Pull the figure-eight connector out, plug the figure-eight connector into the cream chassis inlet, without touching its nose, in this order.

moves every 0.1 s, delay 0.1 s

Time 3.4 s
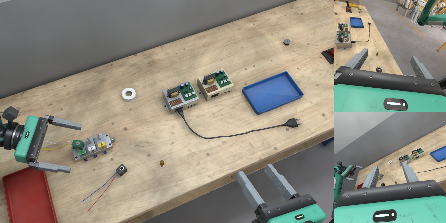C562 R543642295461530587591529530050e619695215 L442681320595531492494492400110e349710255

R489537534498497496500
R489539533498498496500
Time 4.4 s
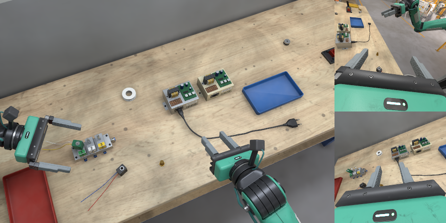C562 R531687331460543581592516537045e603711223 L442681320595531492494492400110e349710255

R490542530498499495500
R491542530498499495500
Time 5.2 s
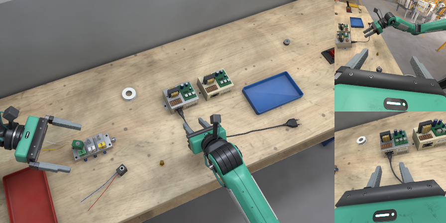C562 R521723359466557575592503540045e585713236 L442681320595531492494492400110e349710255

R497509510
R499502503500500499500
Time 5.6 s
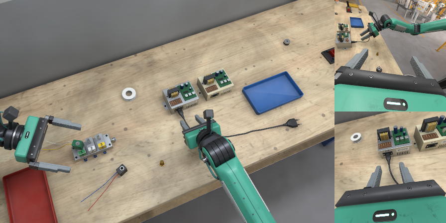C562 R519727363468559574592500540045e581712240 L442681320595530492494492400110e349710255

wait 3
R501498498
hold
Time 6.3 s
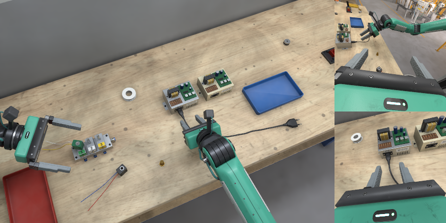C562 R519727363468559574592500540045e581712240 L442681320595530492494492400110e349710255

hold
R495506506
R490513514500499500500
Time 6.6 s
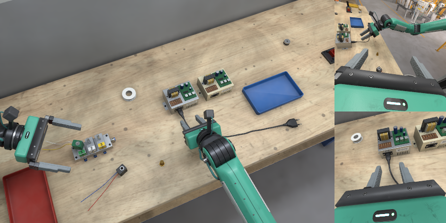C562 R519727363468559574592500540045e581712240 L442681320595530492494492400110e349710255

R488517519
R489516520
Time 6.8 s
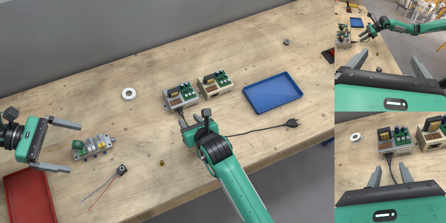C562 R517730366467559574591500541045e578712243 L442681320595531492494492400110e349710255

R491513516
R494509511
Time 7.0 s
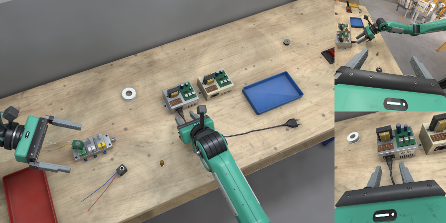C562 R514734371467559574591500541045e573711246 L442681320595530492494492400110e349710255

R497506507
R498503504
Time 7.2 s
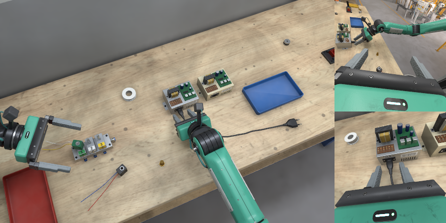C562 R513736374467559574591500541045e570710247 L442681320595530492494492400110e349710255

hold
hold
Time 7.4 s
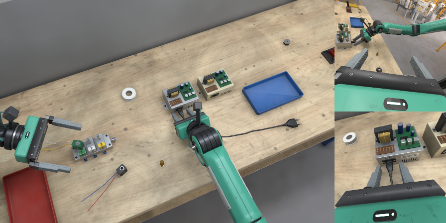C562 R512738375467559574591500541045e568710248 L442681320595531492494492400110e349710255

hold
R500499499500500500460
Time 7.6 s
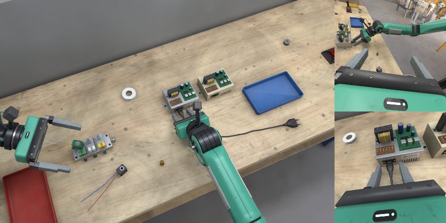C562 R512738375467559574591500541045e568710248 L442681320595530492494492400110e349710255

R500499499500500500460
R500498499500500500467
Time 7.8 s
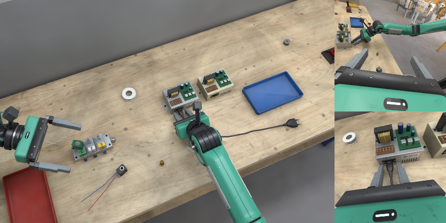C562 R512738375467559574591500541022e568710248 L442681320595531492494492400110e349710255

hold
hold
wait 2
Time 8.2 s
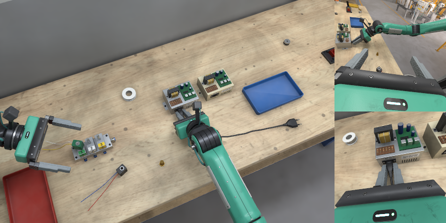C562 R512738375467559574591500541016e568710249 L442681320595530492494492400110e349710255

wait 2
R501498496
R502498494
R503498490500500500500
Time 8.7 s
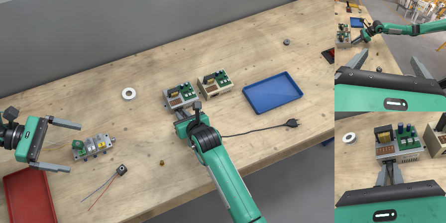C562 R512738375467559574591500541016e568710248 L442681320595530492494492400110e349710255

R505498486
R508497482
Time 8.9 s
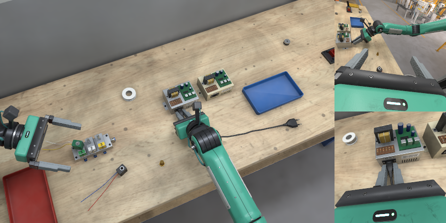C562 R512738375467559574591500541016e569710248 L442681320595530492494492400110e349710254

R511497480
R518497486 L500498497
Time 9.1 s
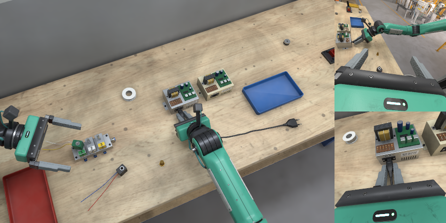C562 R513738372468559574591500540016e571712246 L442681320595530492494492400110e349710255

R526499495
R536500503 L500500501
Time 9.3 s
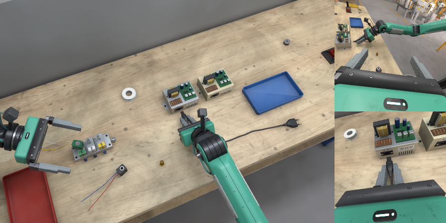C562 R517737369467559574591500541016e575713243 L443681319595531492494492400110e349710254

R544499508 L501500500
R548498512
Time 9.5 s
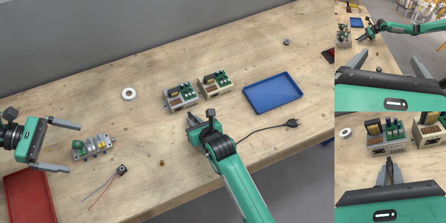C562 R524737369467559574591500541016e579711242 L442681320595530492494492400110e349710254

R545497516
R538499517
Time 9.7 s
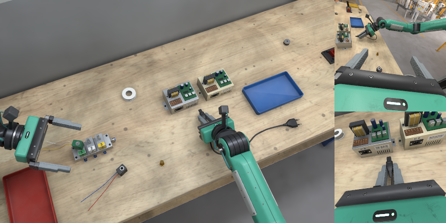C562 R535737373467559573591500541016e582709242 L442681320595531492494492400110e349710255

R529499516
R519499515
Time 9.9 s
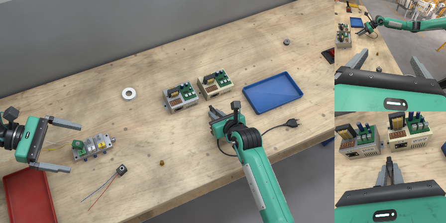C562 R543737377467559573591500541016e582705245 L442681320595531492494492400110e349710254

R511499513
R503499509
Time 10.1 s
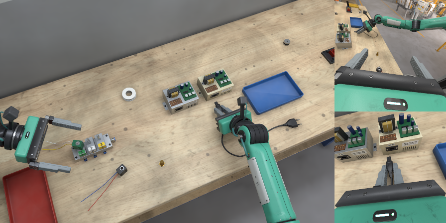C562 R548737380467559573591500541016e581703247 L442681320595531492494492400110e349710254

R499499506
R498498504
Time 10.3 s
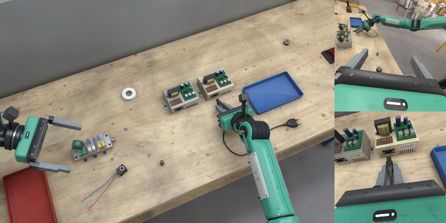C562 R549737383467559573591500541016e579701249 L442681320595530492494492400110e349710254

R499498502
R500498500
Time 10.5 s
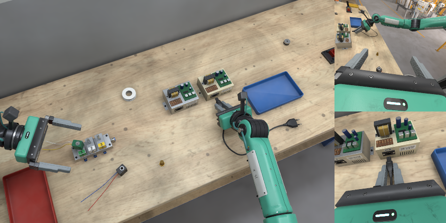C562 R548737384467559573591500541016e577700250 L442681320595530492494492400110e349710254

hold
hold
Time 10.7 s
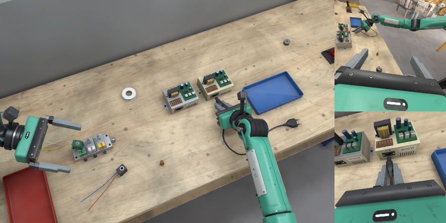C562 R548737385467559573591500541016e577700251 L442681320595530492494492400110e349710254

hold
R500500500501500499500
R500501502
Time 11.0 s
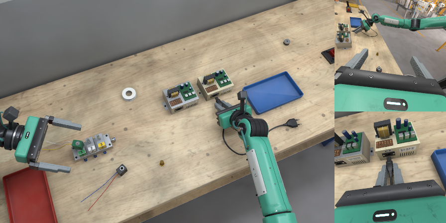C562 R548737385467559574591500541016e577700251 L442681320595530492494492400110e349710254

R499500503501500499500
R498499502
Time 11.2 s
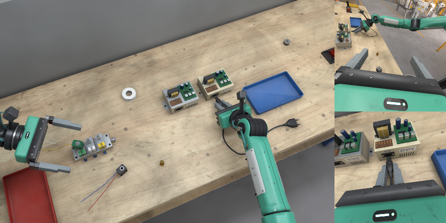C562 R548738386468559574591499541016e576700251 L442681320595530492494492400110e349710254

R498499501
R499499501
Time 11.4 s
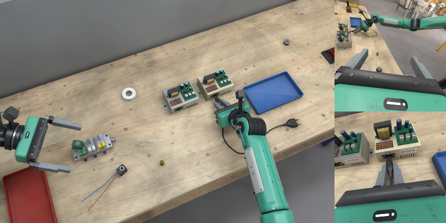C562 R547738387468559574591498541016e574699252 L442681320595530492494492400110e349710254

R499498502
R499498501
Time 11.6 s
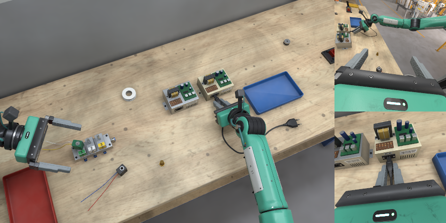C562 R547738387468559574591498541016e574699253 L442681320595530492494492400110e349710254

R499499500 L500499499
hold
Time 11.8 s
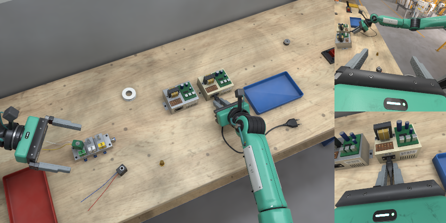C562 R547738388468559574591498541016e573698253 L442681320595530492494492400110e349710254

hold
R498499503
R497499507
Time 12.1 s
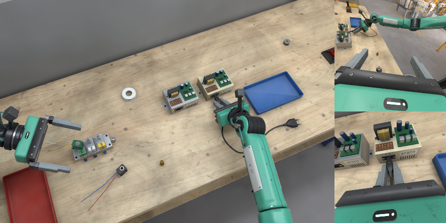C562 R547738388468559574591498541016e573698254 L442681320595531492494492400110e349710255

R496499509
R496499509
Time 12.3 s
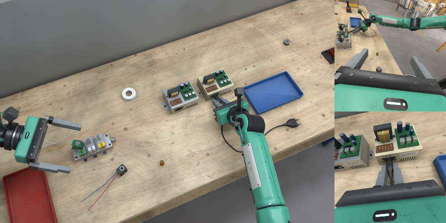C562 R546738389467559574591498542016e571697255 L442681319595531492494492400110e349710255

R495499510
R495499510
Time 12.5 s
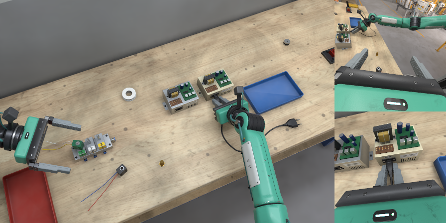C562 R546738390467559573591498542016e569696256 L442681319595531492494492400110e349710255

hold
R497499506 L501500500
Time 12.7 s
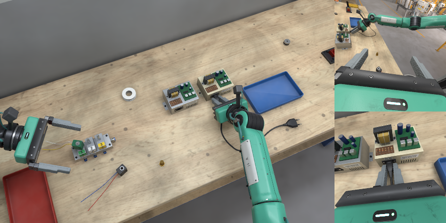C562 R546738390467560573591498542016e567694258 L442681319595531492494492400110e349710255

R498499502 L500500501
R500499498
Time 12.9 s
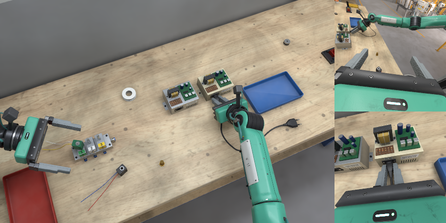C562 R546738390468560573591498542016e567694258 L442681319595531492494492400110e349710255

R501499496 L501499499
hold
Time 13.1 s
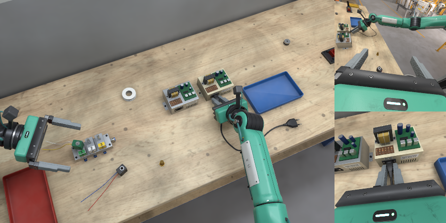C562 R546738390468559574591498541016e569696257 L442681320595530492495492400110e349710255

L501498497
hold
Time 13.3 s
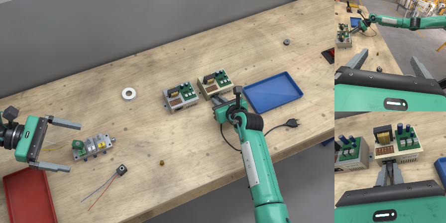C562 R546738390468559574591498541016e570696256 L442681320595530492495492400110e349710255

hold
L501498497
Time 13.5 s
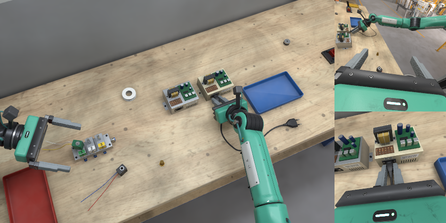C562 R546738390468559574591498541016e570696256 L442681320595530492494492400110e349710255

R501499496500500500529
R501499496 L500499498
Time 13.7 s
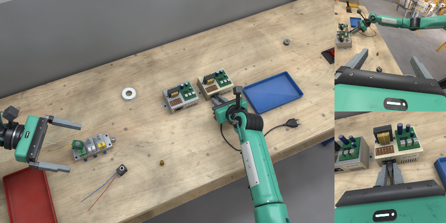C562 R546738390468559574591498541017e570696256 L442681320595530492494492400110e349710255

R501498497
hold
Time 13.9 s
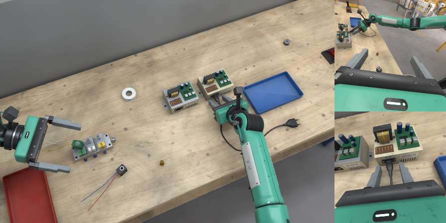C562 R546738390468559574591498541045e570697255 L442681320595531492494492400110e349710255

R500497498 L501499499
R502494493
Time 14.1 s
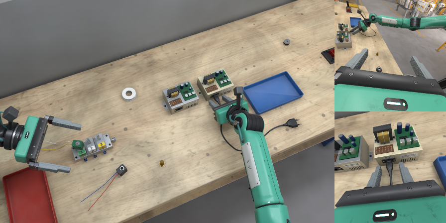C562 R546738390468559574591498541045e570696256 L442681320595530492494492400110e349710254

R505488486
R509479479
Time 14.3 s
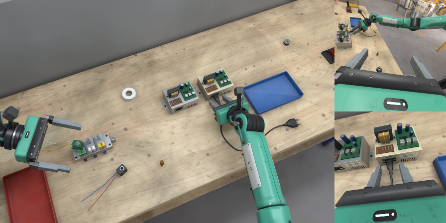C562 R546737388468559574591498541045e572697255 L442681320595530492494492400110e349710255

R511471473
R512464471
